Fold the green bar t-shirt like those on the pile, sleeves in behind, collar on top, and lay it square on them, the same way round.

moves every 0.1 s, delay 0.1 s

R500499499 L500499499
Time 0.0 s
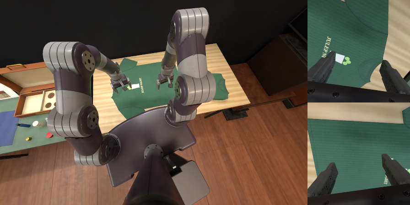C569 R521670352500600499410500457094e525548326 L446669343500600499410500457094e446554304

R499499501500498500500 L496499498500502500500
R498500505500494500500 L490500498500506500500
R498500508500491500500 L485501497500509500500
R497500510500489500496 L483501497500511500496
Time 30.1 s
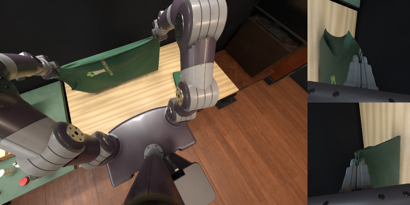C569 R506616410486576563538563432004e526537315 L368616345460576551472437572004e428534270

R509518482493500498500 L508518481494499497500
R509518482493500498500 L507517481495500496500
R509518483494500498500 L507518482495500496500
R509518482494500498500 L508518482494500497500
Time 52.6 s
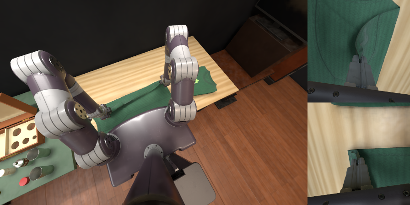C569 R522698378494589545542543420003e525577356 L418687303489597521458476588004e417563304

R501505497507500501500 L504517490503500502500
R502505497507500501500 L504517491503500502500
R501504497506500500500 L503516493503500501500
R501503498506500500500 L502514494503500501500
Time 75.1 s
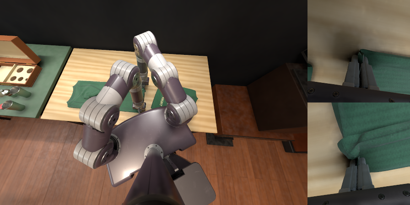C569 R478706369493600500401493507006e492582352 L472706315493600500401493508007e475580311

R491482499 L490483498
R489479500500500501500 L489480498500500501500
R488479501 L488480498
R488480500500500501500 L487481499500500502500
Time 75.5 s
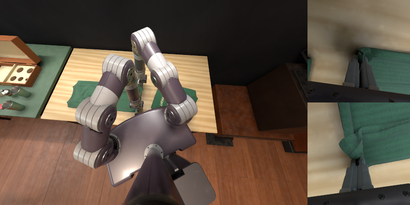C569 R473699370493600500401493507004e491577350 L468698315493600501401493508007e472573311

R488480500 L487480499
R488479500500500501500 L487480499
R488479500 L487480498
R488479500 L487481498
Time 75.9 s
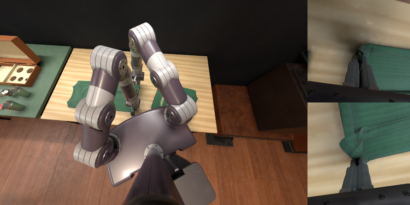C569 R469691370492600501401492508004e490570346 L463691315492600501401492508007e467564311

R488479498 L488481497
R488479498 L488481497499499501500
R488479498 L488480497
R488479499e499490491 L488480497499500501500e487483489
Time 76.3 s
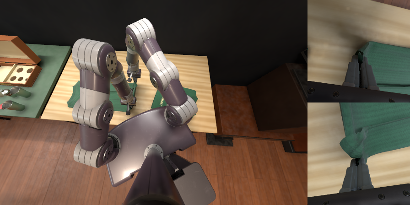C569 R463682370492600501401492508004e490565342 L458681315492600501401492507007e462556307

R488480498 L488480499e486484483
R488480498 L487479496
R487478498 L487478497
R488481498 L488481497
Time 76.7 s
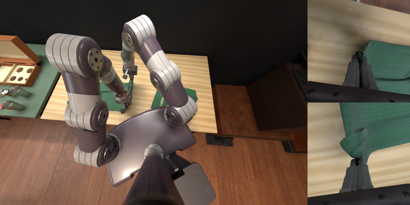C569 R458672370492600501401492508004e490560337 L452672315491600501401491507007e456547301

R489482500 L490483498
R492485499 L492486498
R494489498 L494489499
R496492499 L496492499
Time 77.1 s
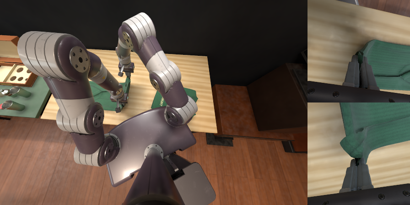C569 R454666370492600500401492508004e490557334 L448665315491600501401491507007e452542295

R498495500 L498496499
hold
hold
hold
hold
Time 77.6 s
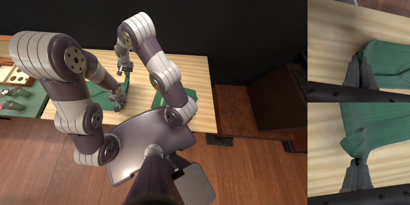C569 R453664370492600500401492508004e490556334 L447664315491600501401491507007e451540293

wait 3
R501500499
hold
L501499499
hold
hold
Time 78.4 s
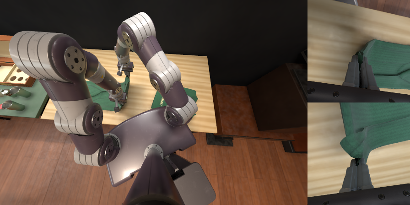C569 R453664370492600500401492508004e490556334 L447664315491600501401491508007e451540293

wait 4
B500501500
B503505500
L500500499 B508513500
B514522500
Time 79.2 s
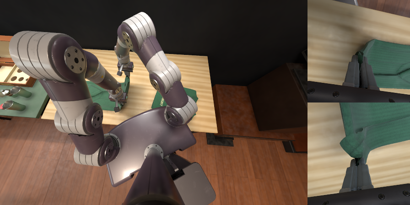C569 R452664370491600500401491508004e489556334 L447664315491600501401491508007e450540293

B520531500
B525539500
B529545500
B532550500
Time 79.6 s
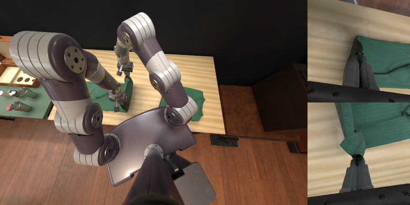C569 R452664370492600500401492508004e492556333 L447664315491600501401491507007e453541293

B534554500
B535557499
B536557499
B536556500
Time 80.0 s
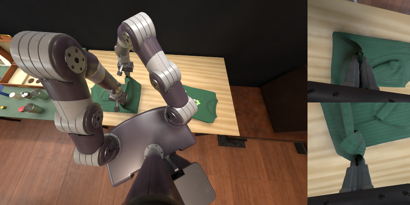C569 R453665370492600500401492508004e493556333 L447664315491600501401491508007e454541293

B535554500
B531550500
B528544500
B524538500
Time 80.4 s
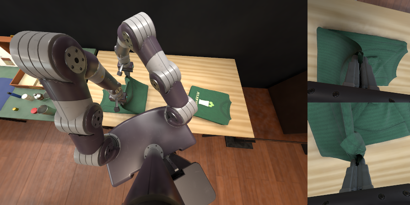C569 R453665369492600500401492508004e494556333 L448664314491600501401491508007e455540292

B519530500
B513522500
B508512500
hold
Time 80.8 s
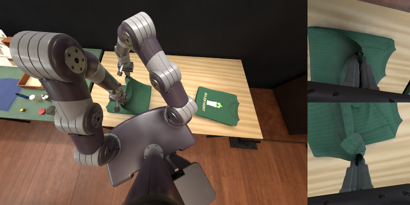C569 R454665369492600500401492508004e492556333 L448664315491600501401491508007e453540293

hold
hold
hold
hold
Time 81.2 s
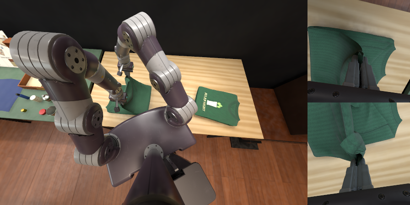C569 R453664370491600500401491508004e489556334 L447664315491600501401491508007e450540293

hold
hold
hold
hold
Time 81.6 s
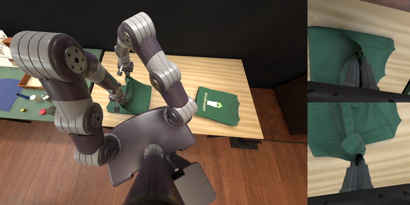C569 R453664370492600500401492508004e490556334 L447664315491600501401491507007e451541293

hold
R498501499 L498502499
R496504499 L496504499500500499500
R494507499 L495507499
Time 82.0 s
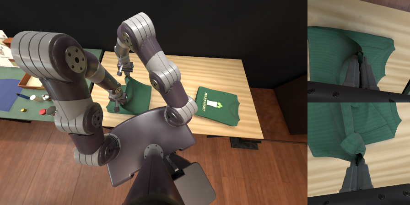C569 R452665370492600500401492508004e489557334 L447665315491600501401491508007e451541294

R492509499 L493510499500500498500
R490511499500500499500 L491512498
R488513499 L489514498500500498500
R487514499 L489515499500500497500
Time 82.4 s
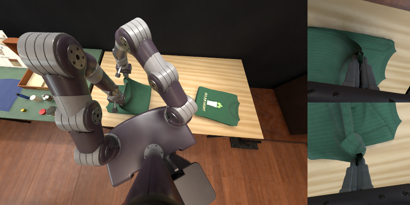C569 R448670370493600500401493508004e486561335 L443670314494600500400494508007e448544298

R487515499501500499500 L488515499
R487515499 L488514499500500498500
R488514499500499499500e494511501 L489514498500500498500e486514507
R488514499e489518503 L489514499501499498500
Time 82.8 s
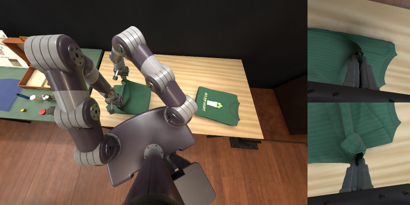C569 R443676369494600501400494507004e481568336 L438677314498600500400498508007e442550303

R488515498500500499500 L489515498500500498500
R488515498 L488515497500500498500
R488515499500500499500 L488515499500500498500
R488515499500500499500 L489515499500500498500
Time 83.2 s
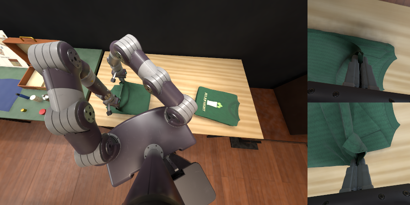C569 R438682369496600500400496507004e477575336 L434683314501600500400501507007e435556306

R488515499 L489515498
R489514499501500499500 L489514499500500498500
R489514500 L489514499500500498500
R488515500 L489515499500500498500
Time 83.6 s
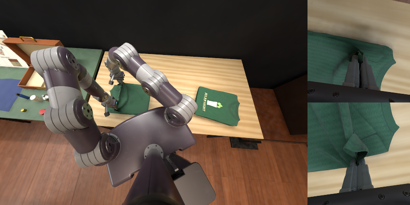C569 R432690369498600500400498507004e473584337 L428690314505600500400505508007e428563309

R488515500500500500500 L489515500500500498500
R488514500500500499500 L489515500500500498500
R489514500 L489514500
R490513500 L490512500500500499500
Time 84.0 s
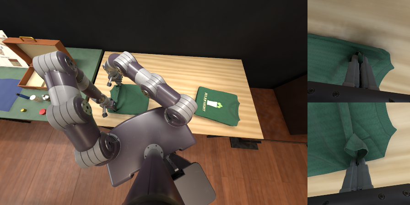C569 R427697369500600500400500508004e470594336 L423697314508600499401508508007e421570311

R492510499 L492510499500500499500
R495507499 L495507500500499499500
R497505500500500500500 L497505500
R499502500 L499502499500500500500
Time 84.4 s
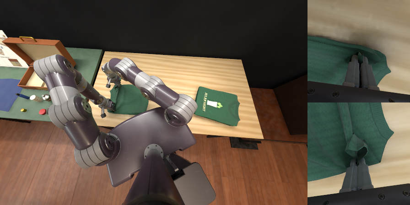C569 R424701369500600500400500507004e468602335 L420701314510600499401510507007e416574312

hold
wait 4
R501499500 L502500499
hold
hold
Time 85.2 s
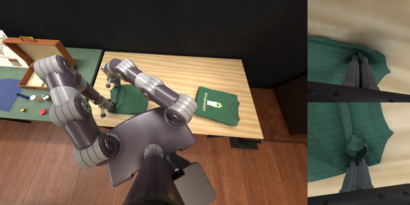C569 R423702370500600500400500507004e468604335 L419702315510599499401510507007e415575312

hold
hold
R500499500500500501510 L500499499500500500507
R498499500500500502518 L498499499500500500517
R496499500500500502500 L496500499499500500500
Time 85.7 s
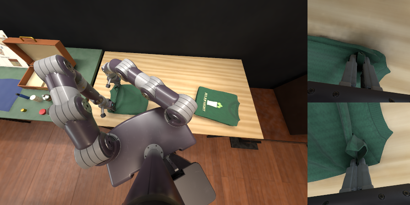C569 R423702370499600500400499508019e468604335 L419702315510599499401510507024e415575313

R495500500501500502511 L495500499499500500510
R494501500501500504500 L494500500498500500500
R493501500500500505509 L492500500498500500508
R491501500500500505500 L491500500497500501500
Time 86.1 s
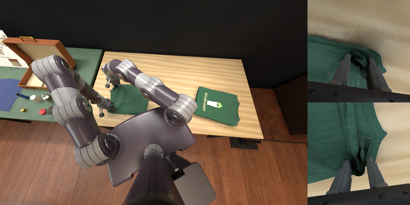C569 R420703370495600501400495508033e468605335 L417702315510599498401510507034e413575313

R490501500501500505500 L490500501497500502500e498502498
R489502499501500506500 L489500502e499503494
R489500500500500507500 L489499501497501500500
R488496501500500507500 L485494499496501501500
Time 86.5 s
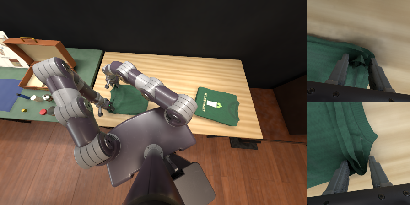C569 R415704370487599501401487508043e468607335 L413704316509599496401509507042e411577313

R489498501501499507500 L482495498495500503500
R490498500501500506500 L486497499497500503500
R491494500500500505503 L491495501498500502504
R494489500500500504500 L493490503497500501500
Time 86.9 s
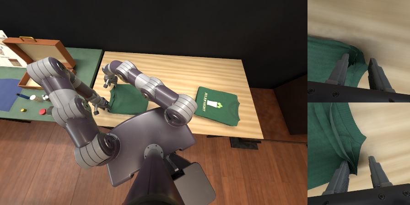C569 R410703371478598502403478507043e468607335 L406702315507599490401507507042e409576311

R497484500500500503500 L495485503
R502479499500500501500 L499481504
R507476499500500499506 L504478506499500500506
R513475498500500497500 L508476508500500500500
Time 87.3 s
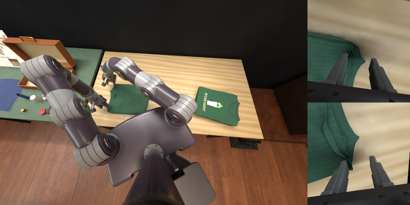C569 R409696371475597502403475507052e469601335 L404695317506599488400507507052e410572309

R517475498500500496505 L511477510502500500504
R520479498500500495500 L513480511503500501500
R520484498499500495500 L513485511502500501500
R513491498 L509491507501500501500
